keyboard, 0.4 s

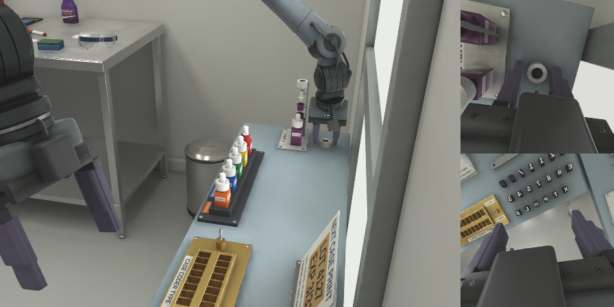R -160 315 398, 30 94 -17, -49 0 -87, 94. L 260 561 1176, 8 94 34, 97 0 -23, 40. Base. Camera 586, 0 46 89, 100 -1 0

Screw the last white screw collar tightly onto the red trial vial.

L> f5
